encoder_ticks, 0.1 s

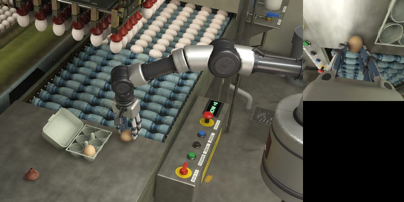R joints -19 77 39 -15 73 123, 644 150 43, -4 -27 -96, 99 -15 0, 43. Torso joints 236. Camera 161 1491 1177, 24 -78 -58, -94 -34 8
1828,2923,2490,1881,2875,3449,43,236

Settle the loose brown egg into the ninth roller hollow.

1828,2894,2505,1882,2887,3445,42,236
